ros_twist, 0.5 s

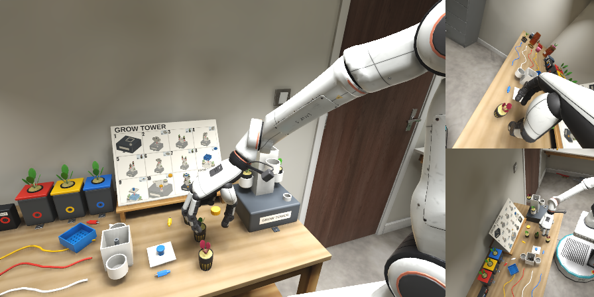R 401 318 143, 0 -1 -100, 0 100 -1, 57, tips 21 27 176, 34 106 178, 9 105 178, -14 57 94, -31 55 84. Base. Camera -140 394 616, 90 -17 -39, -17 -98 3

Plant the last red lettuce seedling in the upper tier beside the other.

twist: {linear: {x: -0.041, y: 0.030, z: -0.040}, angular: {x: 0.00, y: 0.00, z: 0.00}}
gripper: {position: 0.057}
thumb: {thumb_x: 0.000, thumb_y: 0.000, thumb_z: 0.000}
index: {index_x: 0.000, index_y: 0.000, index_z: 0.000}
middle: {middle_x: 0.000, middle_y: 0.000, middle_z: 0.000}
ring: {ring_x: 0.000, ring_y: 0.000, ring_z: 0.000}
little: {little_x: 0.000, little_y: 0.000, little_z: 0.000}
cmd_vel: {linear: {x: 0.000, y: 0.000}, angular: {z: 0.000}}
